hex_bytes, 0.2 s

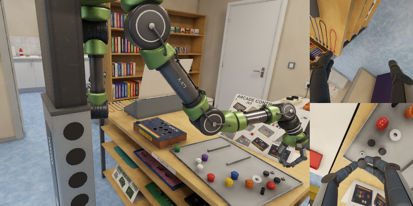R 596 473 735, 1 100 0, -94 0 35, 14, tips 0 -16 144, 12 16 146, -12 15 146. L -425 425 1325, -17 83 53, -50 39 -78, 126, tips 0 75 145, 12 -74 147, -12 -74 147. Base. Camera 1366, 1 29 96, 100 -4 0

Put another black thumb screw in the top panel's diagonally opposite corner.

7FF8006CD800800800FF5800800800800800800800800800800800800800800800000800800800800800800800800800800800800
